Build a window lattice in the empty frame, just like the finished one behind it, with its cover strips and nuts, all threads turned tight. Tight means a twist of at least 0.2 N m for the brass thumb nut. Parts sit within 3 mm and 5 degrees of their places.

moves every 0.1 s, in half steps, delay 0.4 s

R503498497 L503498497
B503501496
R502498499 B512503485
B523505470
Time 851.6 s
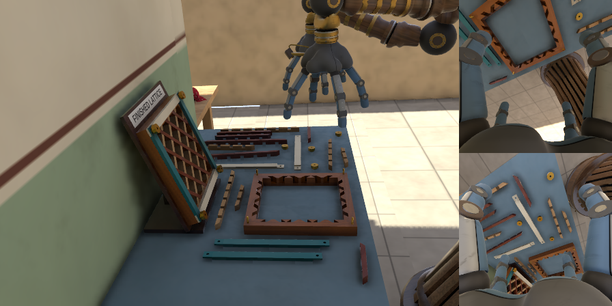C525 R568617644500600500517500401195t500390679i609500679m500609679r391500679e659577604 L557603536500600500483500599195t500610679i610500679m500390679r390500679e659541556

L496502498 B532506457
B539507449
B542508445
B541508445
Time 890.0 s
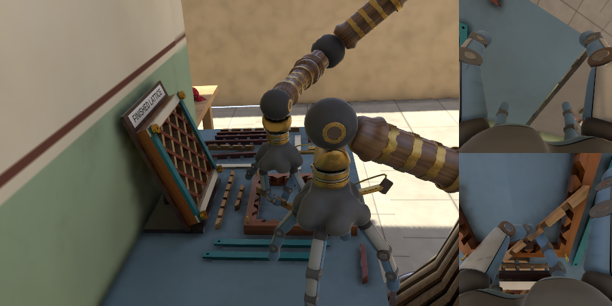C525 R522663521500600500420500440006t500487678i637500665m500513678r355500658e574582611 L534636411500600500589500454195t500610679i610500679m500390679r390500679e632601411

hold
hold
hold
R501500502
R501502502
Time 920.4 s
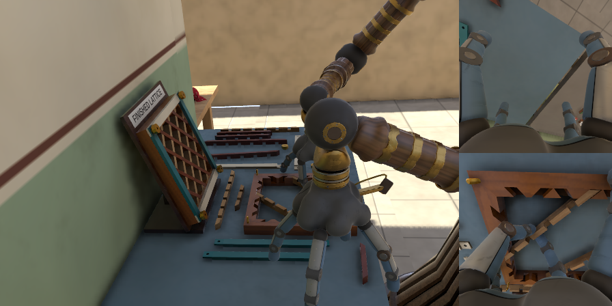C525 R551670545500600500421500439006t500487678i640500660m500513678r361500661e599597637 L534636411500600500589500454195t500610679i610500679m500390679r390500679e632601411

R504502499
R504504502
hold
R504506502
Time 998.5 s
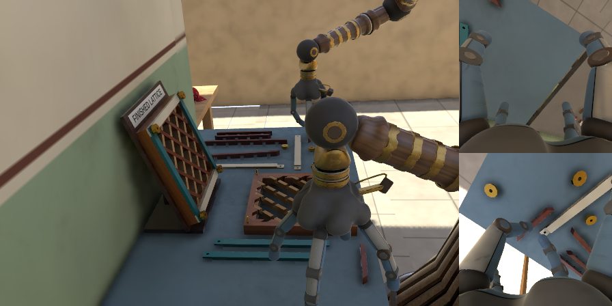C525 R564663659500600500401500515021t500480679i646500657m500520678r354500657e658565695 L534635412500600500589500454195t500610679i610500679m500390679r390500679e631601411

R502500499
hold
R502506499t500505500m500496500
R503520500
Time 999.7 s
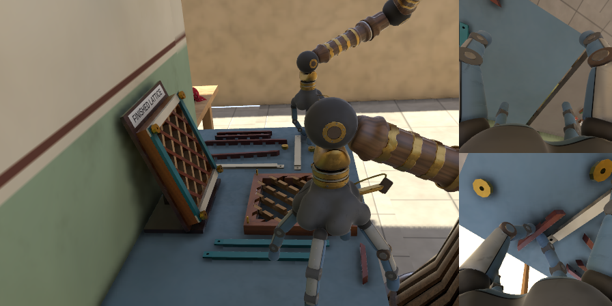C525 R565672660500600500401500515009t500487680i646500657m500515680r354500657e657568693 L534635412500600500589500454195t500610679i610500679m500390679r390500679e631601411

Ri492500506r508500506
R503498497i492500505r508500506
Ri492500505r508500505
Ri492500505r508500505
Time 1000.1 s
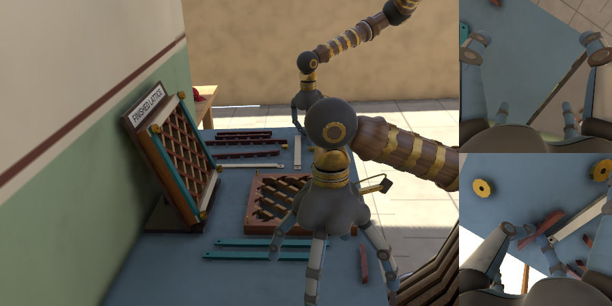C525 R565672660500600500401500515006t500488678i640500662m500514678r360500663e657568693 L534635412500600500589500454195t500610679i610500679m500390679r390500679e631601411

Ri493500504r508500505
Ri493500504r508500505
Ri503500497r497500498
Rr497500498
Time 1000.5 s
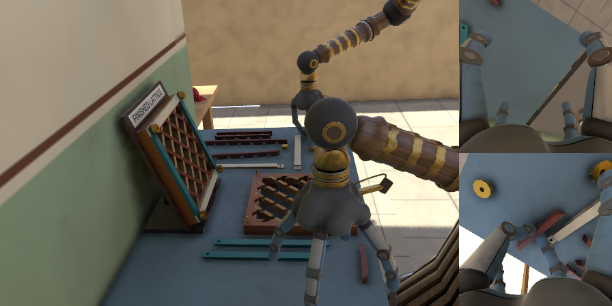C525 R565672660500600500401500515006t500488678i630500669m500514678r370500670e657568693 L534635412500600500589500454195t500610679i610500679m500390679r390500679e632601411

Ri506500496
Ri507500495r497500498
Ri507500495r497500498
Ri507500495r497500498
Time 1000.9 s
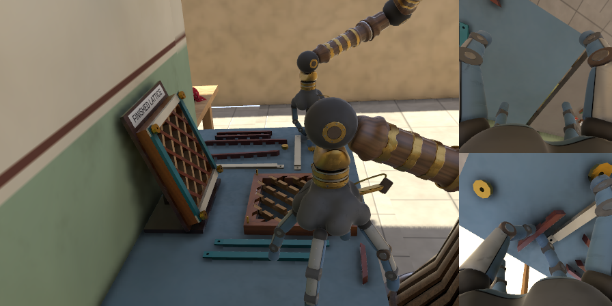C525 R565672660500600500401500515006t500488678i626500670m500514678r374500672e657568693 L534635412500600500589500454195t500610679i610500679m500390679r390500679e631601411

Ri507500495r497500497
Rr497500497
hold
hold
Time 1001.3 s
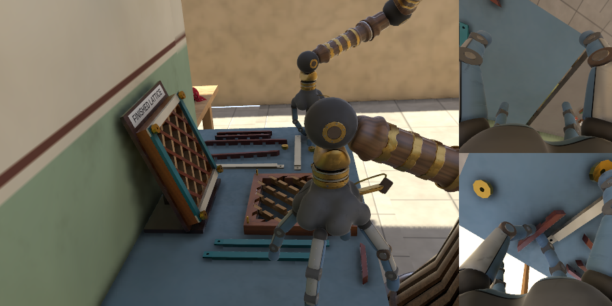C525 R565672660500600500401500515006t500488678i635500665m500514678r371500670e657568693 L534635412500600500589500454195t500610679i610500679m500390679r390500679e631601411

Rr497500497
Rr496500497
Rr496500496
Rr495500496
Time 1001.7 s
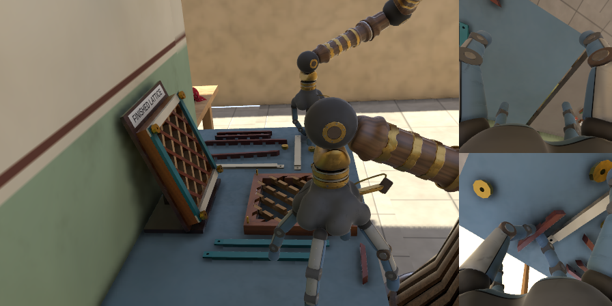C525 R565672660500600500401500515006t500488678i640500661m500514678r368500667e657568693 L534635412500600500589500454195t500610679i610500679m500390679r390500679e631601411

Rr495500496
hold
hold
hold
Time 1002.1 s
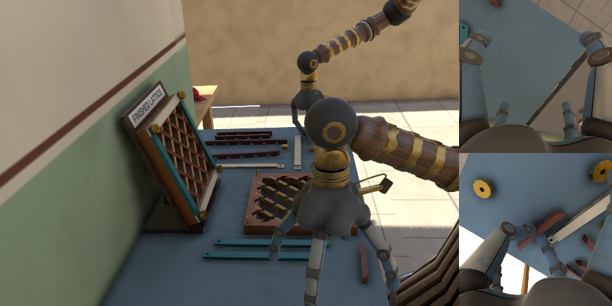C525 R565672660500600500401500515006t500488678i640500661m500514678r363500663e657568693 L534635412500600500589500454195t500610679i610500679m500390679r390500679e631601411

hold
R501496502
R501492502
R502486499
R502478499
R502464499
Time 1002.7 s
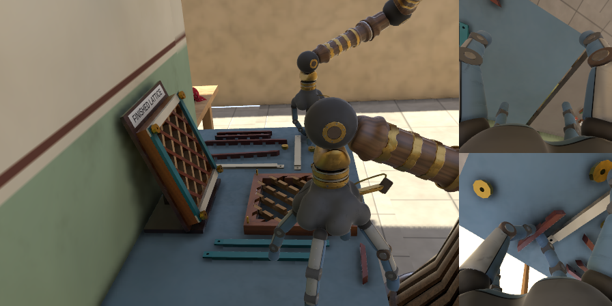C525 R565672660500600500401500515006t500488678i640500661m500514678r360500661e657568693 L534635412500600500589500454195t500610679i610500679m500390679r390500679e631601411

R498452491498498501500e496474514
R488444469500488500500e476474515
R477444446500478500500e456478510
R469462427499464498500
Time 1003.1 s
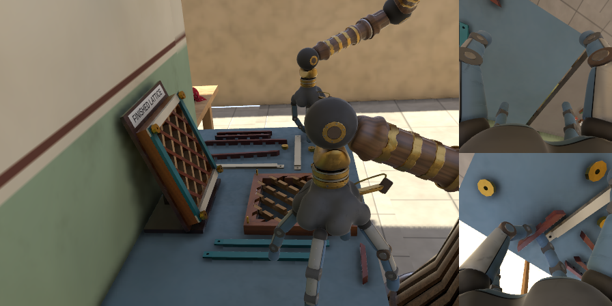C525 R565667660500600501401500515006t500488678i640500661m500514678r360500661e658566695 L534635412500600500589500454195t500610679i610500679m500390679r390500679e631601411

R466482420499452498500
R464494418500444500500
R466498420500442500500
R467498421498442501500e413482485
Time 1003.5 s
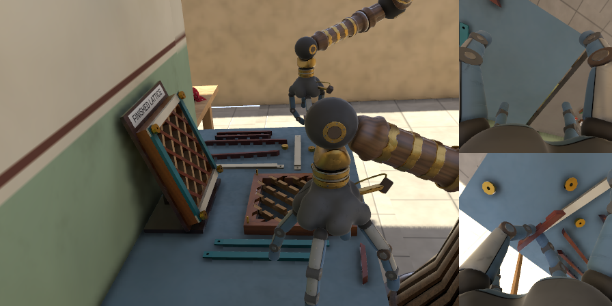C525 R560656649500600500400500498006t500488678i640500661m500514678r360500660e649561697 L534635412500600500589500454195t500610679i610500679m500390679r390500679e631601411

R467498421498440501500
R468498423500440500500
R467500421500442500500
R467500421498442501500
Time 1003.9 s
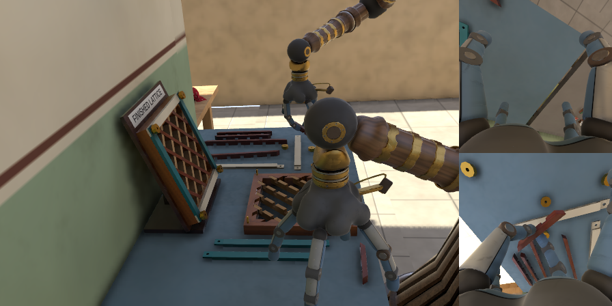C525 R552655631500600500411500455006t500488678i640500661m500514678r360500660e630558694 L534635412500600500589500454195t500610679i610500679m500390679r390500679e631601411

R467498421498442501500
R468498423498442501500
R467498424498442501500e420482452
R465498422498442501500e419478448
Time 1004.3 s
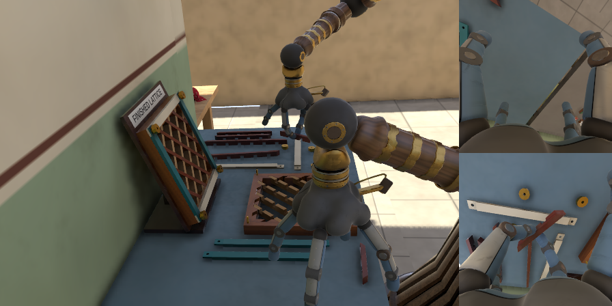C525 R544655614500600500440501420006t500488678i640500661m500514678r360500660e611555687 L534636412500600500589500454195t500610679i610500679m500390679r390500679e631601411

R467500421500442500500
R467500421500442500500
R468498423498442501500
R467498424498442501500
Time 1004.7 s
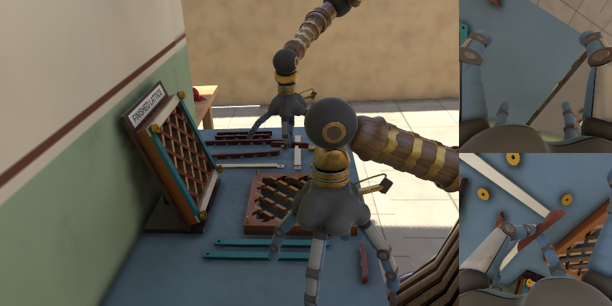C525 R536655596500600500482500402006t500488678i640500661m500514678r360500660e592551677 L534635412500600500589500454195t500610679i610500679m500390679r390500679e632601411

R467498424498442501500e440488430
R466502420498448501500e442488426
R464508418498456501500e450496422
R470518432500470503500
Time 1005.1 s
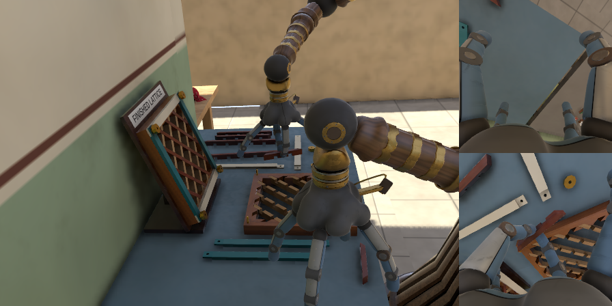C525 R528655579501600500527500404006t500488678i640500661m500514678r360500660e577549662 L534636411500600500589500454195t500610679i610500679m500390679r390500679e632601411

R480528450500486503500
R490530472498496501500
R498526491
R501514502
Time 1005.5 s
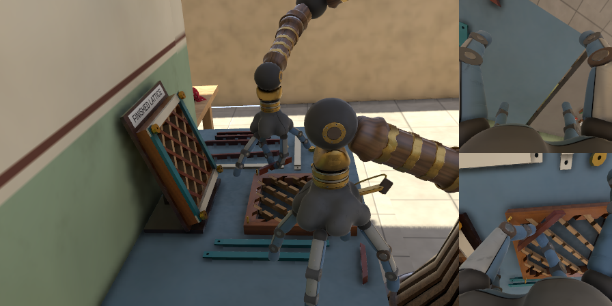C525 R520658561501600501558500418006t500488678i640500661m500514678r360500660e566548646 L534636411500600500589500454195t500610679i610500679m500390679r390500679e632601411

hold
hold
hold
hold
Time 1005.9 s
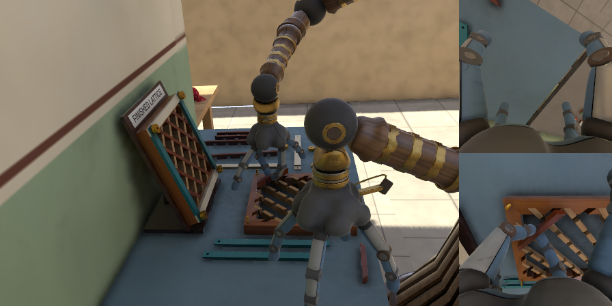C525 R518663557501600500559500420006t500488678i640500661m500514678r360500660e565552641 L534636411500600500589500454195t500610679i610500679m500390679r390500679e632601411

hold
R503500503
hold
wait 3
R500500503
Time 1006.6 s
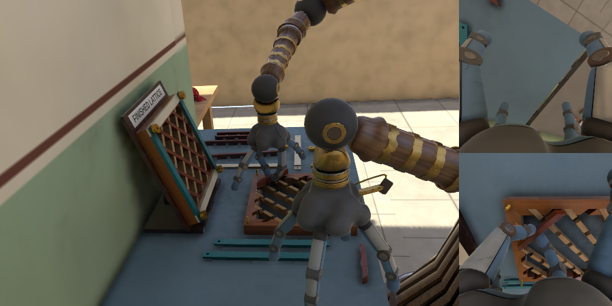C525 R518663557500600500559500419006t500488678i640500661m500514678r360500660e565552641 L534636411500600500589500454195t500610679i610500679m500390679r390500679e632601411

R498504501
R500508500
R501510502
R503510503
R503510503
R501510502
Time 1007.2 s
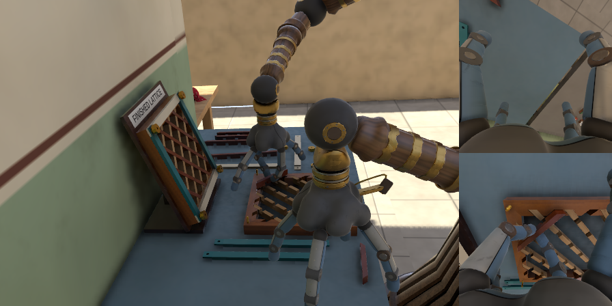C525 R518664557500600500559500419006t500488678i640500661m500514678r360500660e565553640 L534636411500600500589500454195t500610679i610500679m500390679r390500679e632601411

R501510502
R501512502
R503514503
R503498503
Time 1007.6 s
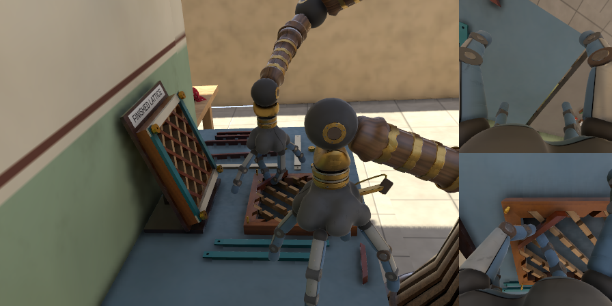C525 R518667557500600500559500419006t500488678i640500661m500514678r360500660e566554640 L534636411500600500589500454195t500610679i610500679m500390679r390500679e632601411

hold
hold
hold
hold
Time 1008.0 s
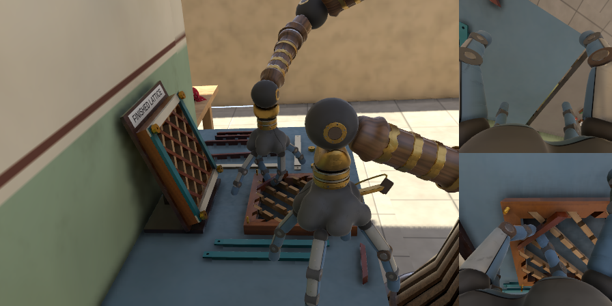C525 R518667557500600500559500419006t500488678i640500661m500514678r360500660e566554640 L534636411500600500589500454195t500610679i610500679m500390679r390500679e632601411

hold
R503494503
R503488503
R501482502
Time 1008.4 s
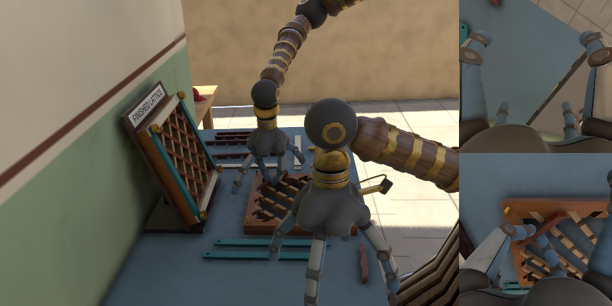C525 R518667557500600500559500419006t500488678i640500661m500514678r360500660e566555640 L534636411500600500589500454195t500610679i610500679m500390679r390500679e632601411

R501478502
R501480502
R501486502
hold
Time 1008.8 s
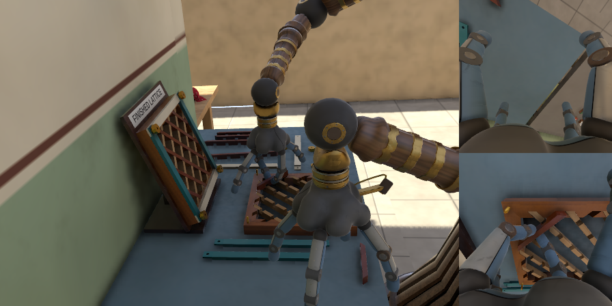C525 R518665558500600500559500419006t500488678i640500661m501514678r360500660e566553641 L534636411500600500589500454195t500610679i610500679m500390679r390500679e632601411

hold
hold
R503500500498502501500
R503506500498502504500
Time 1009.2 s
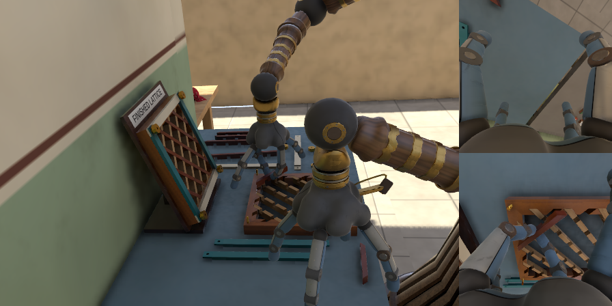C525 R517662558500600500559500419006t500488678i640500661m501514678r360500660e566552641 L534636411500600500589500454195t500610679i610500679m500390679r390500679e632601411

R504510502498502504500
R504510502497500503500
R503510500497500503500
R503510500
R501510502
